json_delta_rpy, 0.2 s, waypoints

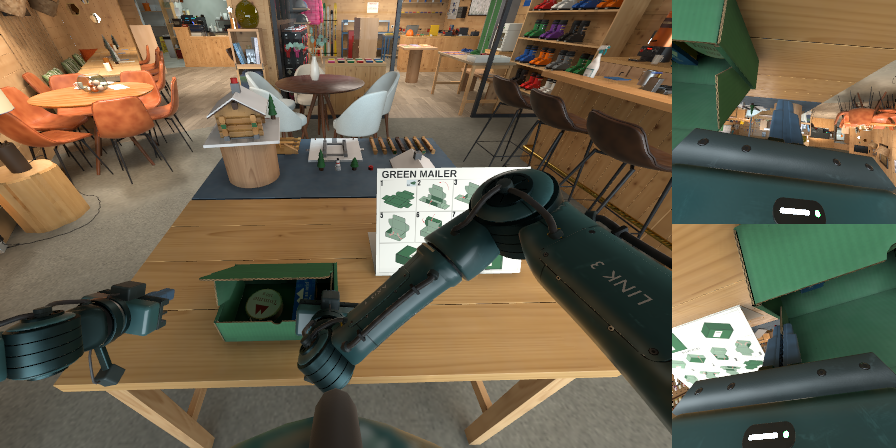R 448 12 120, 85 0 -52, 4 100 6, 2. L 429 339 152, 78 -4 -62, 12 99 9, 0. Base. Head 0 39. Camera 115 0 588, 78 0 -63, 0 -100 0

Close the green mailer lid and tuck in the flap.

{"right": {"position": {"x": 0.6, "y": -1.0, "z": -0.4}, "rotation": {"roll": -0.1, "pitch": 0.9, "yaw": -0.2}, "grip": 0.00}, "left": {"position": {"x": 43.9, "y": -3.3, "z": 2.0}, "rotation": {"roll": 7.9, "pitch": 6.3, "yaw": -11.6}}, "base": {"forward": 0.0, "left": 0.2, "turn_left": 0.0}, "head": {"pan": -0.1, "tilt": 0.0}}
